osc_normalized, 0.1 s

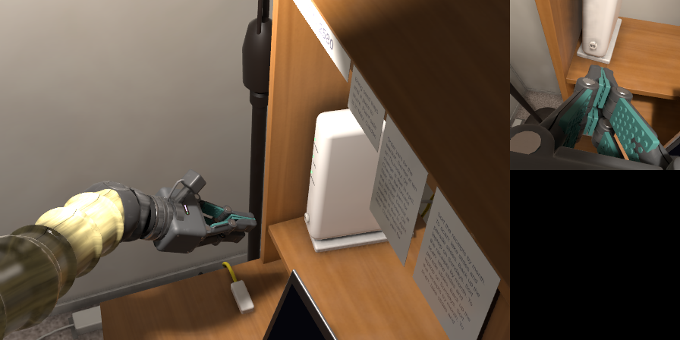R 559 346 94, 55 64 -54, 68 -72 -16, 0. Camera 907 -404 1103, -27 63 -73, 91 42 3

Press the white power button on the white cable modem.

[0.040, 0.072, -0.079, -0.019, 0.043, 0.101, 1.00]
